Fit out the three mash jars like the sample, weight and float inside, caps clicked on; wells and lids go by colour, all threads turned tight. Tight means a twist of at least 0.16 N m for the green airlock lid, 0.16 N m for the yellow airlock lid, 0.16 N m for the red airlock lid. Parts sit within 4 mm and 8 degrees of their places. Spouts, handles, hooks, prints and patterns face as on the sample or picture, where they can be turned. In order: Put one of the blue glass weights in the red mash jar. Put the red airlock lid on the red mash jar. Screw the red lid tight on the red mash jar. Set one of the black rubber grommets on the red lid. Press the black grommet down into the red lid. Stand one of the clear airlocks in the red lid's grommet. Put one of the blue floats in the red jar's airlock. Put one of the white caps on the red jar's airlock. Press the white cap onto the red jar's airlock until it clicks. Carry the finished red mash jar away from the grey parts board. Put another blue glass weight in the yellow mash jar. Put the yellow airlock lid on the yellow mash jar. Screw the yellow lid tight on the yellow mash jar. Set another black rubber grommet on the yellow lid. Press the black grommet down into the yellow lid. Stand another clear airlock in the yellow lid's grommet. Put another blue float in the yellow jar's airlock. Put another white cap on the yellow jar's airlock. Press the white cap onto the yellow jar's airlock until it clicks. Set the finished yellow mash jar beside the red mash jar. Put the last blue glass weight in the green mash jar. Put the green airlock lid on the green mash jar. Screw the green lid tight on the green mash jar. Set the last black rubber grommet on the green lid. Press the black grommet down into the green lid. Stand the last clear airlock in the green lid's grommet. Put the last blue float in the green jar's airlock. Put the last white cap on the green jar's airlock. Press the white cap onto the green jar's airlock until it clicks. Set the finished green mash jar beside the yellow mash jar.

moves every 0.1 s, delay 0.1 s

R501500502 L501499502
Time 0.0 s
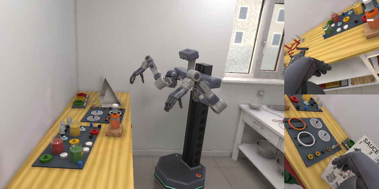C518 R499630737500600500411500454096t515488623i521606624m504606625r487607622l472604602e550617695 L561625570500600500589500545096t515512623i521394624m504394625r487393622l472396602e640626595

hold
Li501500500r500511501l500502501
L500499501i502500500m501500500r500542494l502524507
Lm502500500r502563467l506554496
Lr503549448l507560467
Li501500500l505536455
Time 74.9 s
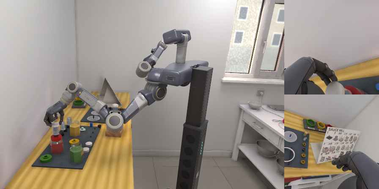C518 R519590691500600500414500552096t515488623i521606624m504606625r487607622l472604602e510578626 L389644527500600501591500541035t515479624i524430626m506429625r490458556l478458551e477628506

hold
Lt501483496i499509497m500508498r500499499
Lt501481495i499510497m500509497
Lt501485497i499508498m500507498
L501500501t500495499i499502500m500502499r500501500
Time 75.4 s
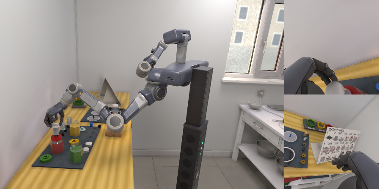C518 R519590691500600500414500552096t515488623i521606624m504606625r487607622l472604602e510578626 L389644527499600501591500541034t515479624i524431625m507429625r490457556l478458551e477629506

L501499501t500501500i500499500m500499500
Lt500502500i500497500m500498500
L502498500t500503500i500496500m500497500
L502494500t501504500i500496500m500496500
L502490500i500494500m500496500r500502503l501502502
L502489501t500501500m500497500r500501506l501503503
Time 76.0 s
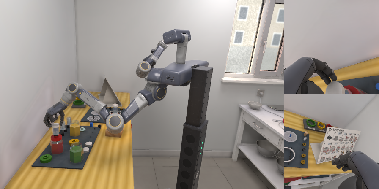C518 R518590691500600500414500551096t515488623i521606624m504606625r487607622l472604602e510578626 L389644527500600501591500541043t514483624i524426626m507425625r490458556l478458551e477628506

L501490501i499498500r500501505l500502505
L501493500
Lr500500502l500500502
Lr500500502l501500502
Lr500500502
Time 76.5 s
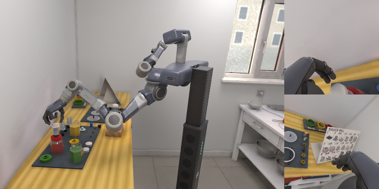C518 R519590691500600500414500552096t515488623i521606624m504606625r487607622l472604602e510578626 L389640527500600501591500541047t515484624i524422625m507423625r490460562l478461557e476626506

Lt500496500i500504500m500504500r500500503l500500503
Lt500488500i500512500m500512500l500500502
Li500512500
Lt500490500i500511500m500511500
Lt500498500m500505500
Lt500498500m500504500
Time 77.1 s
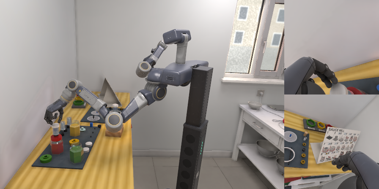C518 R519590691500600500414500552096t515488623i521606624m504606625r487607622l472604602e510578626 L389640527500600501591500541023t515472624i524435626m507435625r490460566l479461560e476626506

Lt500497500
hold
Li500502499m499502499
Lt501492497i499505498m499505498r500500498l500499498
Lt500499500i500499500m500499500r500500501l501500500
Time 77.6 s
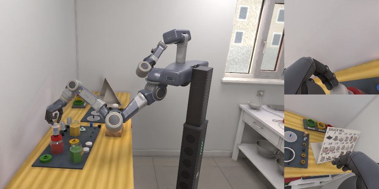C518 R519590691500600500414500552096t515488623i521606624m504606625r487607622l472604602e510578626 L389640527500600501591500541015t515469624i524439625m506439625r490460566l479461560e476626506

Li500498501r500500501l500500501
hold
L502499501
hold
L503499500
hold
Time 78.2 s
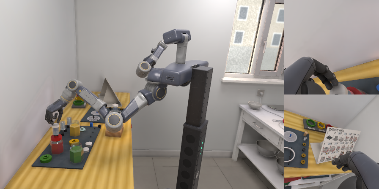C518 R519590691500600500414500552096t515488623i521606624m504606625r487607622l472604602e510578626 L389640527500600501591500541014t515468624i523439626m506438625r490460566l478461560e476626506

hold
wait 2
L502500501
L502503501
L502506500
L502507500
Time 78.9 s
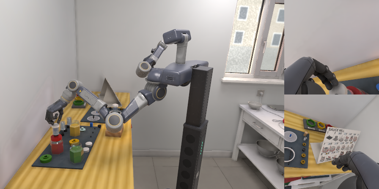C518 R519590691500600500414500552096t515488623i521606624m504606625r487607622l472604602e510578626 L390641527500600501591500541014t515468624i523439626m506438625r490460566l478461560e476627506

L502510500e503503499
L501513500i501500500
L501516499
Lm500500501
L501515500t501498500
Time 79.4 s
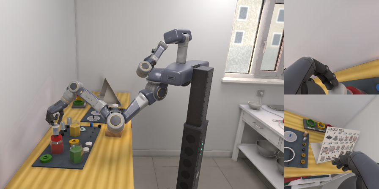C518 R519590691500600500414500552096t515488623i521606624m504606625r487607622l472604602e510578626 L390642527497600500591502541015t514469624i524440625m506439624r490460566l478461560e477628506

hold
Lt501497500i500498501
L501514500i500497501m500497502
L501508500i500496501
L501501500
L501496500m500497502
